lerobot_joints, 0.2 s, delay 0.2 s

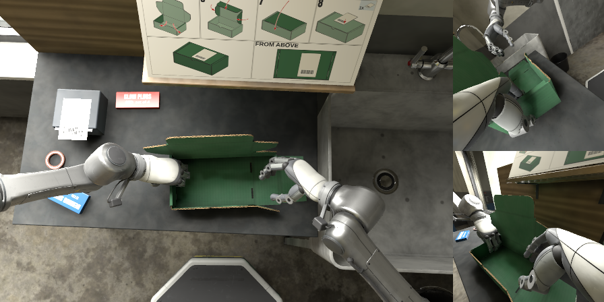R joints 4 40 -28 123 52 -51 29, 490 -138 135, -16 57 -81, 93 36 7, 39, tips 14 23 134, 25 78 135, 6 78 135, -11 79 131. L joints 62 47 -114 87 -16 15 69, 514 116 24, 0 -7 -100, -3 100 -7, 3, tips 17 -42 132, 23 -61 134, 6 -61 134, -10 -61 130. Torso joints 863. Base. Camera 381 -25 1079, 20 0 -98, 1 -100 1
{"right_j1.pos": 4.4, "right_j2.pos": 40.0, "right_j3.pos": -28.2, "right_j4.pos": 123.0, "right_j5.pos": 52.3, "right_j6.pos": -51.0, "right_j7.pos": 29.4, "right_grip.pos": 37, "right_thumb_x.pos": 14.0, "right_thumb_y.pos": 23.1, "right_thumb_z.pos": 134.1, "right_index_x.pos": 24.8, "right_index_y.pos": 78.2, "right_index_z.pos": 135.3, "right_middle_x.pos": 6.1, "right_middle_y.pos": 77.7, "right_middle_z.pos": 135.4, "right_ring_x.pos": -11.0, "right_ring_y.pos": 78.7, "right_ring_z.pos": 131.4, "left_j1.pos": 62.5, "left_j2.pos": 47.4, "left_j3.pos": -113.9, "left_j4.pos": 86.9, "left_j5.pos": -15.6, "left_j6.pos": 15.5, "left_j7.pos": 69.1, "left_grip.pos": 3, "left_thumb_x.pos": 17.3, "left_thumb_y.pos": -41.8, "left_thumb_z.pos": 131.6, "left_index_x.pos": 23.5, "left_index_y.pos": -61.0, "left_index_z.pos": 134.2, "left_middle_x.pos": 5.8, "left_middle_y.pos": -61.2, "left_middle_z.pos": 133.7, "left_ring_x.pos": -10.5, "left_ring_y.pos": -61.3, "left_ring_z.pos": 129.8, "t1.pos": 863.0, "forward.pos": 0.0, "left.pos": 0.0, "turn_left.pos": 0.0}

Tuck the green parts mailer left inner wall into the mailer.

{"right_j1.pos": 3.8, "right_j2.pos": 31.8, "right_j3.pos": -37.6, "right_j4.pos": 125.4, "right_j5.pos": 35.9, "right_j6.pos": -48.6, "right_j7.pos": 21.7, "right_grip.pos": 40, "right_thumb_x.pos": 14.3, "right_thumb_y.pos": 22.6, "right_thumb_z.pos": 134.3, "right_index_x.pos": 24.8, "right_index_y.pos": 79.2, "right_index_z.pos": 135.3, "right_middle_x.pos": 6.1, "right_middle_y.pos": 79.7, "right_middle_z.pos": 135.4, "right_ring_x.pos": -11.0, "right_ring_y.pos": 78.9, "right_ring_z.pos": 131.5, "left_j1.pos": 62.2, "left_j2.pos": 47.4, "left_j3.pos": -113.7, "left_j4.pos": 86.9, "left_j5.pos": -15.7, "left_j6.pos": 15.1, "left_j7.pos": 68.9, "left_grip.pos": 0, "left_thumb_x.pos": 10.3, "left_thumb_y.pos": -71.8, "left_thumb_z.pos": 116.7, "left_index_x.pos": 22.0, "left_index_y.pos": -43.9, "left_index_z.pos": 126.3, "left_middle_x.pos": 5.6, "left_middle_y.pos": -51.3, "left_middle_z.pos": 128.7, "left_ring_x.pos": -11.4, "left_ring_y.pos": -56.7, "left_ring_z.pos": 127.9, "t1.pos": 862.9, "forward.pos": 0.0, "left.pos": 0.0, "turn_left.pos": 0.0}
